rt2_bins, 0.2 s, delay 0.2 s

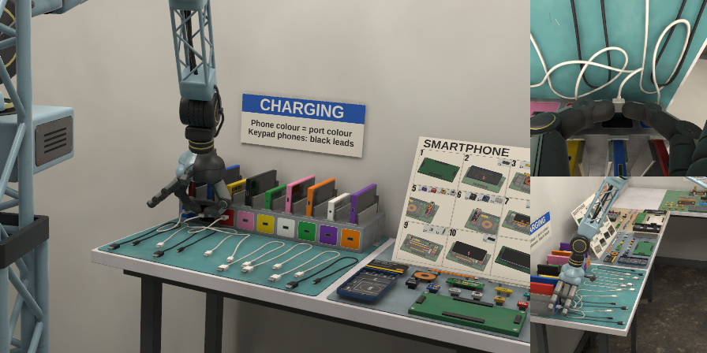R 807 -206 37, 27 1 -96, 27 96 8, 8, tips 0 -17 158, 30 126 155, 0 14 161, -30 127 155. Camera -938 -542 495, 97 10 -20, 12 -99 5

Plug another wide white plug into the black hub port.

0 129 127 127 128 128 128 255 128 128 128 128 128 128 128 128 128 128 128 128
